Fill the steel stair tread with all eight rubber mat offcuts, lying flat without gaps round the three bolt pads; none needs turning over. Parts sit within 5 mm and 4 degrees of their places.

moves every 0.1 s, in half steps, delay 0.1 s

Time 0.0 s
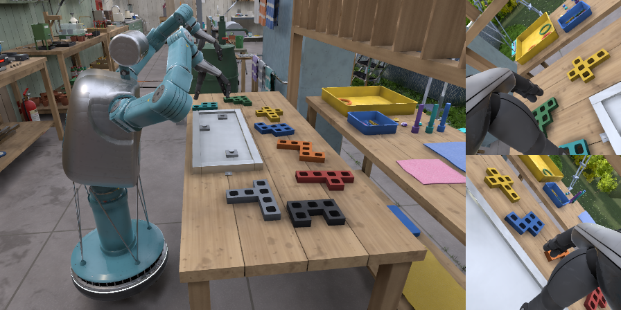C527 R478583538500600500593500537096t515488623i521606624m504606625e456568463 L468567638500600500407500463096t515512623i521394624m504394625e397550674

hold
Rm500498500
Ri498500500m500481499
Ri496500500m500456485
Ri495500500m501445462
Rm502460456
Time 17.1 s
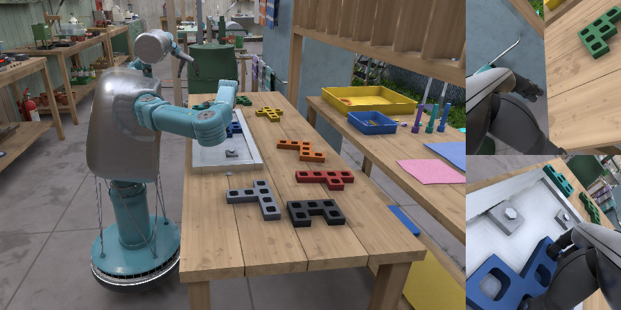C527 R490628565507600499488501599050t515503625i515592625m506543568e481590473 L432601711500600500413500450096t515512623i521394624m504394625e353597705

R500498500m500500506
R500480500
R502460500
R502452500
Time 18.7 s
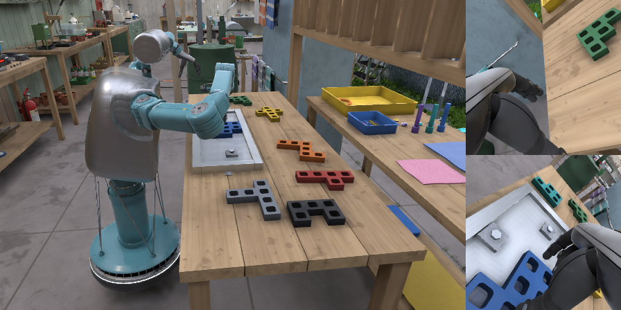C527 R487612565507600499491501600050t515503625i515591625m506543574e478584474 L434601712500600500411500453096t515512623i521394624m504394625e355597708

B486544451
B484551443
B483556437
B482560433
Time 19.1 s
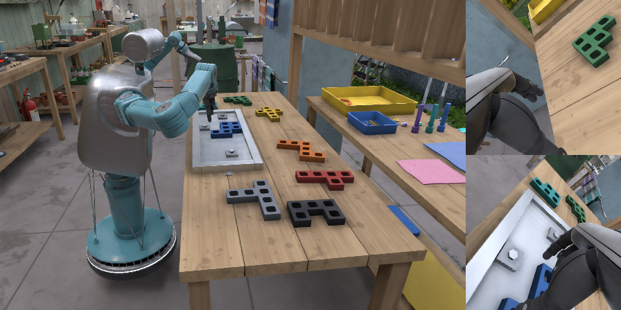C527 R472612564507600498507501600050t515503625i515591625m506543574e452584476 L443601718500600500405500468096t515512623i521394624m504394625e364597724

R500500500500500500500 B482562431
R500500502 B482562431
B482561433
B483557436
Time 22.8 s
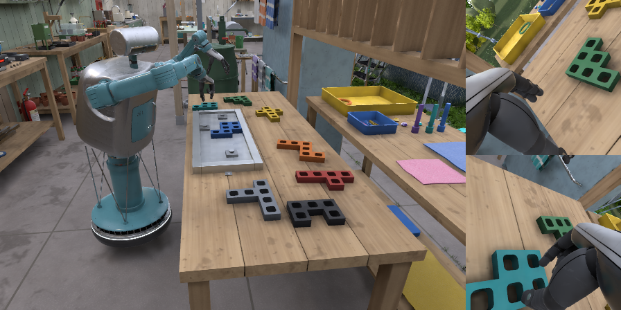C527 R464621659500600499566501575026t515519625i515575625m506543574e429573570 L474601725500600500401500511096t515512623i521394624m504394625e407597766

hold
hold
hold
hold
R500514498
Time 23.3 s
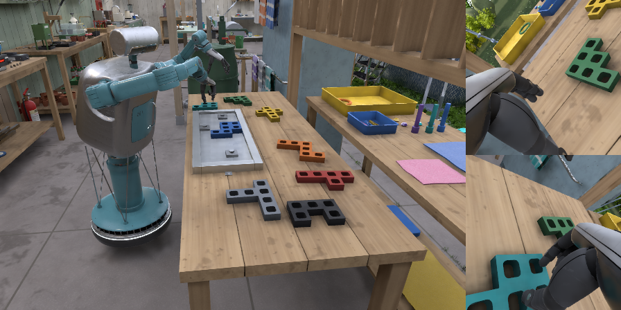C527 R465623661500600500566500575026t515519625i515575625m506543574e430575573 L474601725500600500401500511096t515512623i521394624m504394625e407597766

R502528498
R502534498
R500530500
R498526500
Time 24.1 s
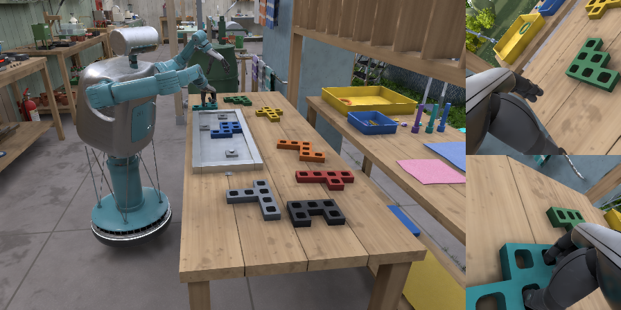C527 R465632661500600500566500575026t515519625i515575625m506543574e431580572 L474601725500600500401500511096t515512623i521394624m504394625e407597766

hold
Rt500504500i500498500
Rt500506500i500495500
Rt500506500
Rt500505500i500495500
Rt500505500i499500500
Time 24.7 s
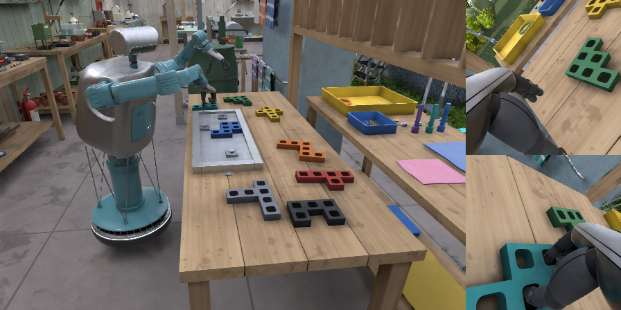C527 R465632661500600500566500575018t515524625i515571626m506543574e431580572 L474601725500600500401500511096t515512623i521394624m504394625e407597766

Rt500507498i500493498m500500499
Rt501514496i502485496m500500497
Rt502520493i503479494
R500496500m500500497
R500480500t501520494m500500497
R500460500m500500497e494474499
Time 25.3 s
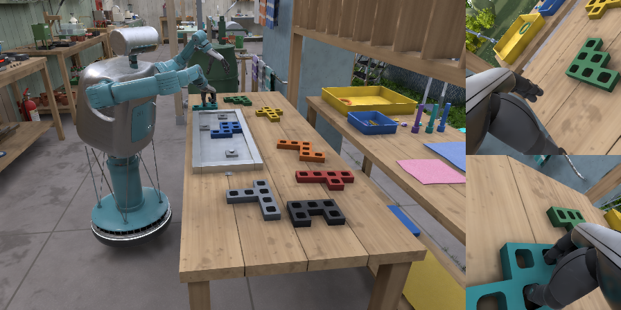C527 R465632661500600500566500575015t516527624i516570625m506543570e431579572 L474601725500600500401500511096t515512623i521394624m504394625e407597766

R501444492500502498500t501519495m500500497
R503436477500506498500
R506442449500514500500m500500497
R508454422500520502500
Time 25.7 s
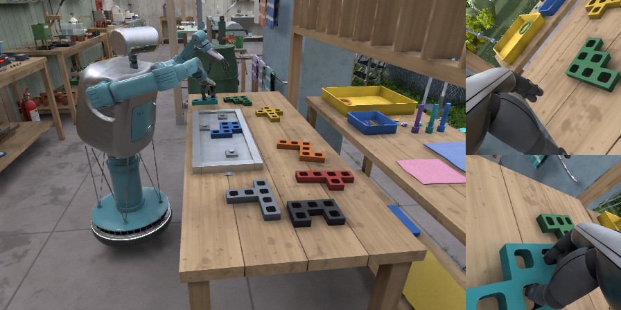C527 R465622659501600500568500573015t515527624i516570625m506543567e429574570 L474601725500600500401500511096t515512623i521394624m504394625e407597766

R510468402500526502500t502519494m500500497e476474424
R510482390500530500500e469476417
R510492388500532500500
R510498388500530500500m500501499
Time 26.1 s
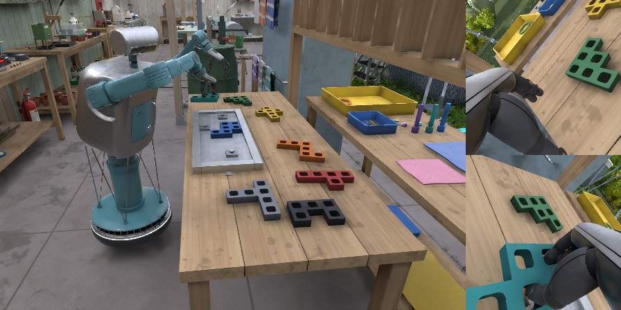C527 R467615639501600500580499560015t515527624i516570625m506544564e424569555 L474601725500600500401500511096t515512623i521394624m504394625e407597766

R512500388498530500500
R512498388498530502500e459496431
R512498388498532502500e456494435
R510498388500530500500
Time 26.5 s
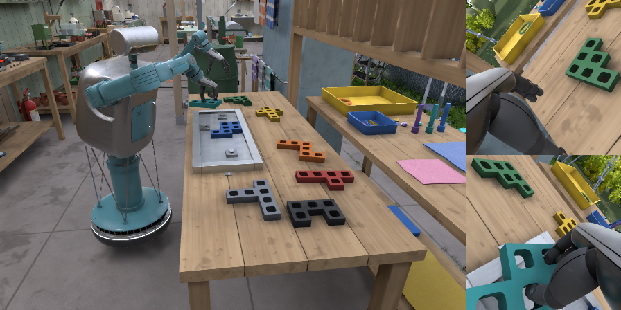C527 R470614612500600500593500538015t515527624i516570625m506544563e414568535 L474601725500600500401500511096t515512623i521394624m504394625e407597766

R510498388500530500500
R512498388498530500500
R512500390498532500500e456506455
R512500390500532500500e455504459
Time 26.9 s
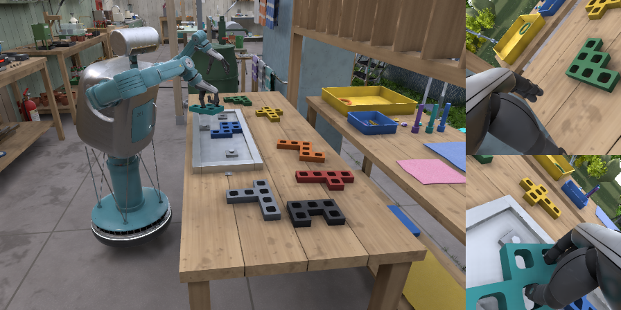C527 R472614591501600500598499519015t515527624i516570625m506544563e407570525 L474601725500600500401500511096t515512623i521394624m504394625e407597766

R510498388500530500500
R510500388500530502500
R512500388498530502500
R512498388498530500500
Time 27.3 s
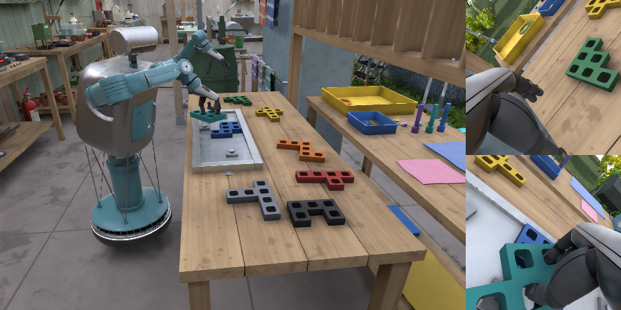C527 R474615567500600501600500496015t515527624i516570625m506544563e397572517 L473601725500600500401500511096t515512623i521394624m504394625e406597766

R510498388500532498500e467508478
R510498388500532500500e472504483
R512498390498530500500e476504487
R512498390498530500500e483504490
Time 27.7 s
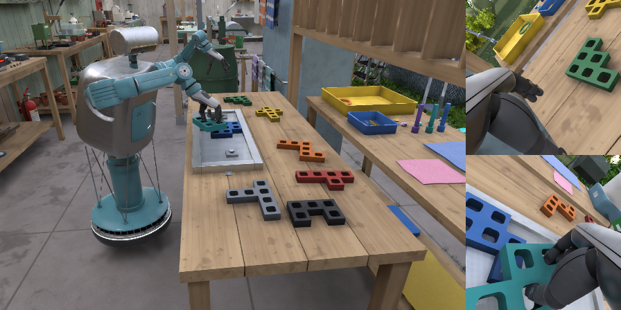C527 R477615543500600501596500473015t515527624i516570625m506544563e390575512 L474601725500600500401500511096t515512623i521394624m504394625e407597766

R510500388500530500500
R512500388500532500500
R511506394498530500500
R510514404498526500500
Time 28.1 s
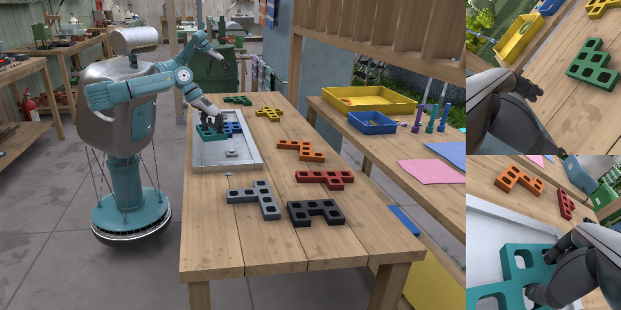C527 R479615519500600501588500452015t515527624i516570625m506544563e388576510 L474601725500600500401500511096t515512623i521394624m504394625e407597766

R507522429500520498500
R504526455500512498500
R503516479498506500500e502500502
hold
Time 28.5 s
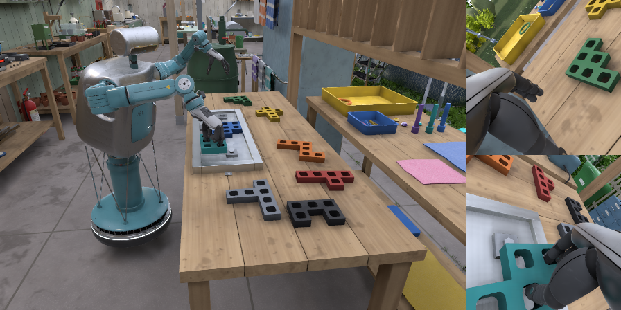C527 R481620502500600501579500439015t515527624i515570625m506544563e389579510 L474601725500600500401500511096t515512623i521394624m504394625e407597766

hold
hold
hold
hold
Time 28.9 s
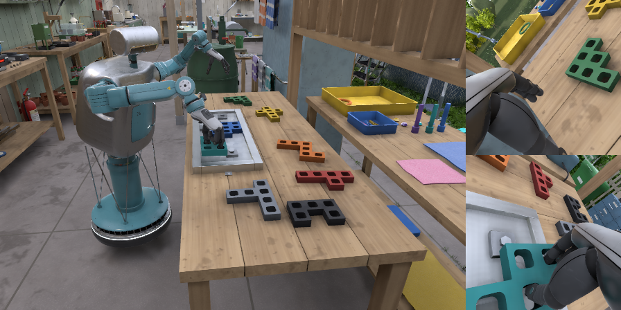C527 R481620502500600500579500438015t515527624i515570625m506544563e389579510 L474601725500600500401500511096t515512623i521394624m504394625e406597766

R496506502503500496500
R496512502507502495500
R496514502
R500510502
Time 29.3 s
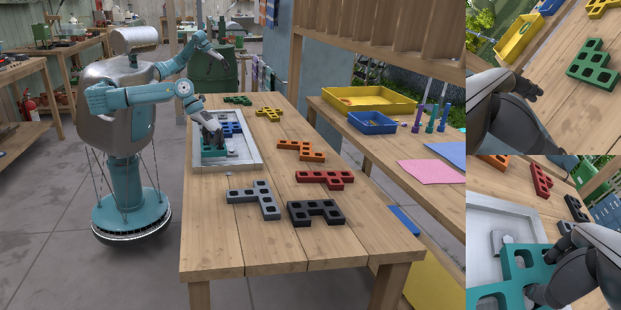C527 R480621502502600502578500438015t515527624i515570625m506544563e387580509 L474601725500600500401500511096t515512623i521394624m504394625e406597766

R500510500
R500512500
R500514500
R500516502
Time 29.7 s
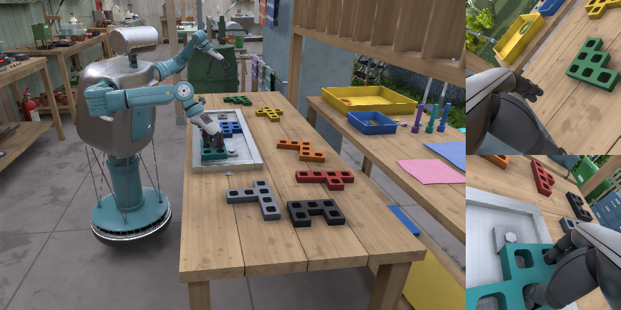C527 R480624502502600503578500438015t515527624i515570625m506544563e387581509 L474601725500600500401500511096t515512623i521394624m504394625e406597766

R500516500
R500516500
R500510500
hold
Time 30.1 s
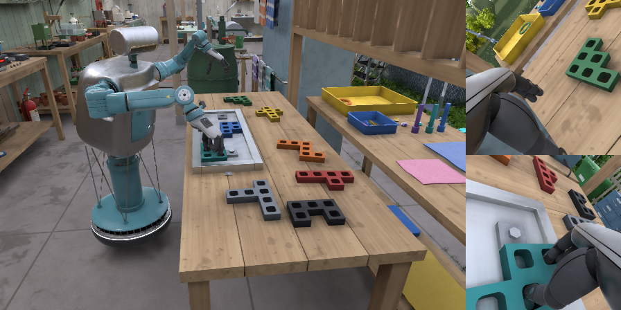C527 R481628502502600503578500438015t515527624i515570625m506544563e387582508 L474601725500600500401500511096t515512623i521394624m504394625e406597766

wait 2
Li499500500m500507500
Li497500500m500533494
Li495500500m501555473
Li495500500m502550457
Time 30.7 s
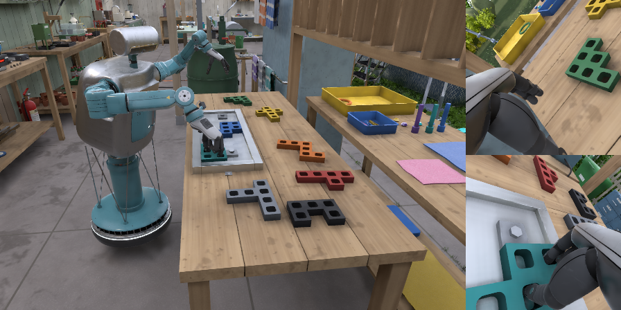C527 R480628503502600503578500438015t515527624i515570625m506544563e387583508 L474601725500600500401500511096t515512623i520394624m504406625e406597766

Lm502527461
hold
Lm500503492
Lm500501494
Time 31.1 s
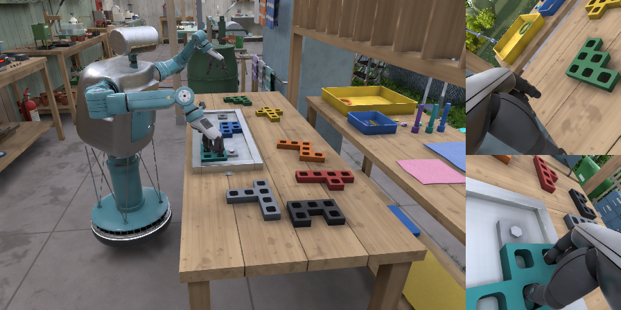C527 R480628503502600503578500438015t515527624i515570625m506544563e387583508 L474601725500600500401500511072t515512623i515395624m506456580e406597766

Lm500500496
hold
Rt502517495i502482495 Lt500499500i500504501
Rt501508498i501492498 L510500499t500494502i500512502
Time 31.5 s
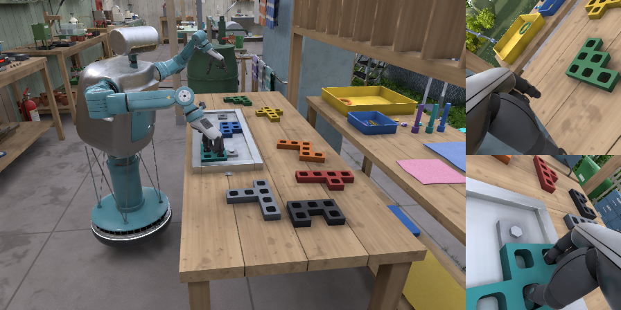C527 R480628503502600503578500438015t515527624i515570625m506544563e387583508 L474601725500600500401500511072t515512623i515395624m506457574e406597766

Rt500499500i500501500 L526502495500502500500t500488501i500517501
L551506490500506500500t500485501i500514501
Rt500499500i500501500 L577510486500510500500i500511500
R500502500t500498500i500502500 L596514480500520500500t500490500i500512500
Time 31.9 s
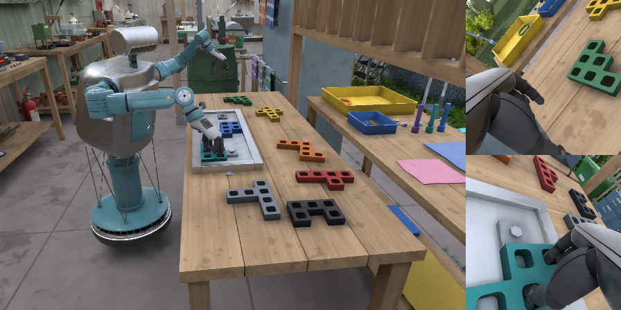C527 R480628503502600503578500438018t515525624i515571625m506544563e387583508 L479601724500600500401500513052t515501625i515411625m506457574e410594765

Rt500496500i500504500 L604514475500530500500t500489500i500511500
L601516471500540498500t500489500i500504500
R500500500t500496500m500500502 L596516466500550498500t500490500i500503500
R500486500t500497500m500499503 L582516465500556498500t500497500i500508499m500500499
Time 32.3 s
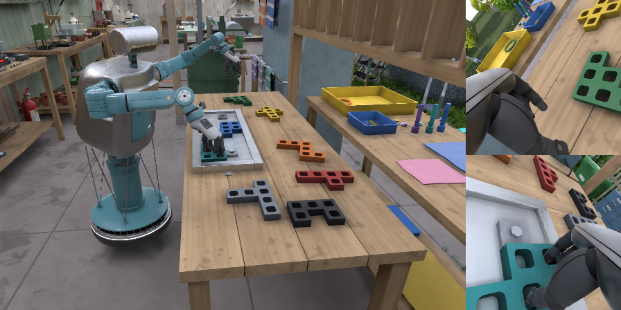C527 R480628503502600503578500438022t515522624i515575625m506544563e387583508 L500604719499600500406499533033t515488625i515423626m506457574e423588760

R500466500i500499500m500499505 L564516466500560498500t500502500i500501500m500500499
R495448495m500500506 L546514468500560498500t500498500i500499500m500500501e554484461
R488440487500498498500t500499500m500500506e492476501 L532512468500560498500m500500501e551484459
R469444476500494500500i500500501m500500505 L520512469500560498500e547490458
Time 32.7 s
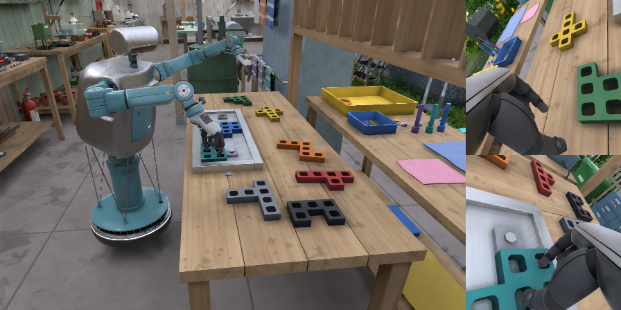C527 R480622502502600503578500438025t515519624i515575625m506543568e387581509 L515608712499600500428499569029t515485625i515426625m506457574e436584751

R443450465498490500500 L512512468500560500500
R417460466498488500500m500500502 L502510469500560500500
R400466474498488502500 L496510468500560498500
R392470489498488502500 L488512471500560498500
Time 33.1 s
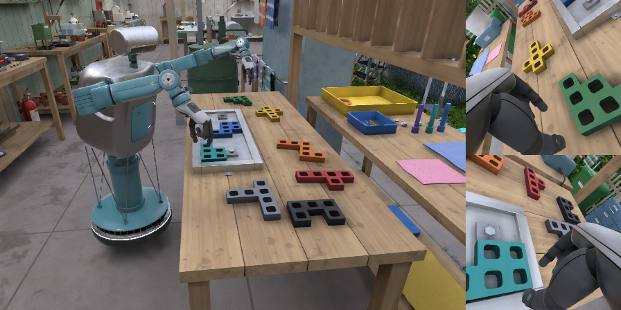C527 R469611496502600502582499443025t515519624i515575626m506543573e376579505 L518610705499600500465500594026t515482625i515425625m506457575e446583741

R389476502498490502500 L484514472500560500500
R388482510500492502500 L478518471500560500500
R387484516500492502500 L474526471500560500500
R388484522500492502500 L470532473500558500500e517506474
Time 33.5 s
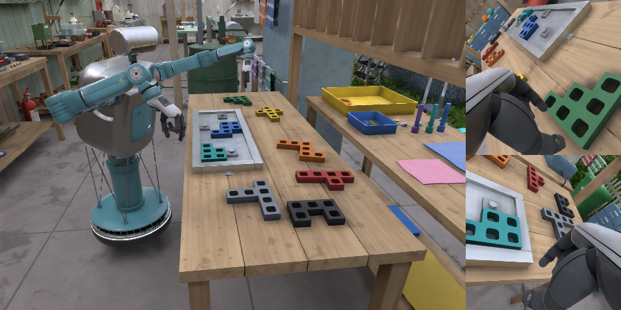C527 R446606495502600501586499449025t515519624i515575626m506543574e356584502 L514613699500600500508500600026t515482625i515425625m506457575e453584732

R388484526500492502500 L469536476502554500500e512506482
R393486528500494502500 L473532479502542500500
R401488529501494504500 L480532486500528502500
R422492524 L489522493500516502500
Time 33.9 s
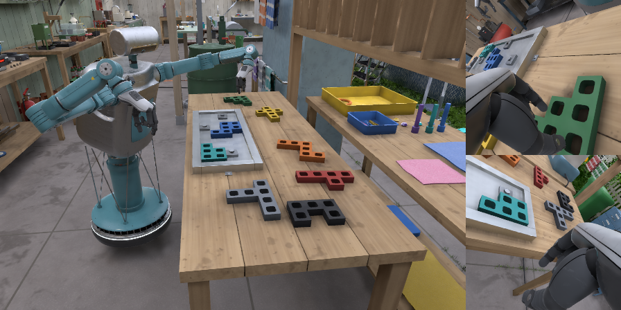C527 R422603500502600500589498454025t515519624i515575626m506543574e338593503 L508620693500600500545500589026t515482625i515425625m506457575e456586728

R448494517500498502500 L496510499500506500500
R473496509500498502500
R490498503
hold
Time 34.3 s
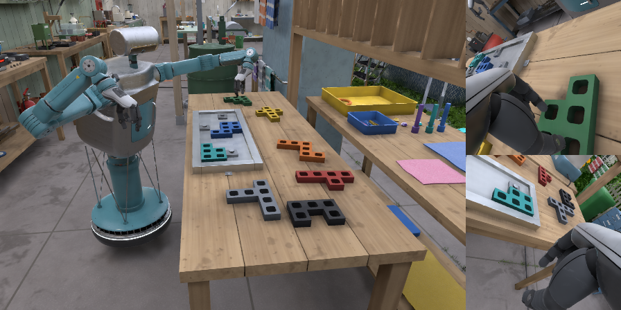C527 R410601504501600500590499456025t515519624i515575626m506543574e331597506 L507623693500600500552500586026t515482625i515425625m506457575e456587728

hold
L502514502
L502528504
L502534504
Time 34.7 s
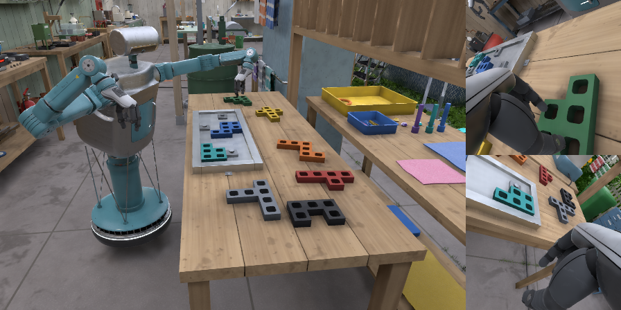C527 R409601504500600500590500456025t515519624i515575626m506543574e331597505 L507624693500600500552500586026t515482625i515425625m506457575e456587728

L500530500
L500526498
L500522500
L500512500
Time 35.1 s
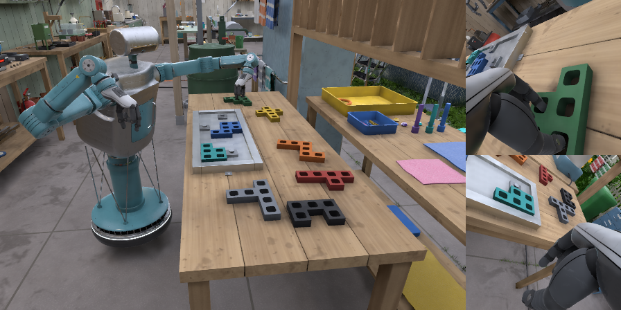C527 R409601504500600500590500456025t515519624i515575626m506543574e331597505 L507631693500600500552500586026t515482625i515425625m506457575e456591729

L500504500
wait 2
Lt500494500i500505500
hold
L500500500t500494500i500505500
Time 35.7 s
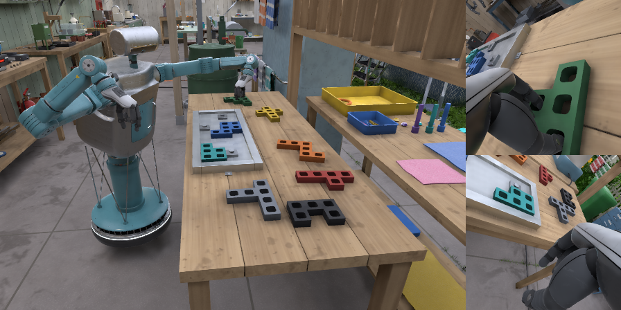C527 R410601504500600500590500456025t515519624i515575626m506543574e331597505 L507632693500600500552500586024t515481625i515426625m506457575e456591729

Lt500495500i500505500
Lt500499500i500502500
Lt500492498i501508498m500500498
Lt501486496i502514496m500500497
Lt501481495i502518495m500500497
L500490500t501482495m500500497
L500470500t501488497i501512497m500500497
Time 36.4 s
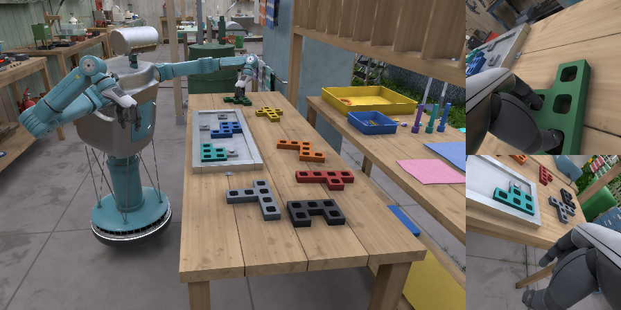C527 R410601504500600500590500456025t515519624i515575626m506543574e331597505 L507633693500600500552500586016t516474624i516431625m506457572e456591729

L497450494500498500500t501491498i501509498m500500497
L492438487500494500500t501490498i501510498m500500497
L484438468500482500500t501488497i502512497m500500497e492472513
L470446441500468500500t501485496i502515496m500500497e480476531
